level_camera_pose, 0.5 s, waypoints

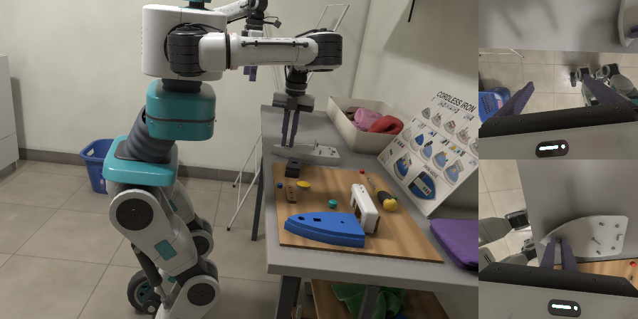R 202 405 1243, 0 100 0, 96 0 -29, 14. L 63 240 1530, 0 100 0, 14 0 -99, 128. Base. Camera 451, 4 36 93, 100 -10 0
R550601561500600500596500471014 L516560633500600500514500401128 B500500500

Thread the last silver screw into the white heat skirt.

R550601561500600500596500471000
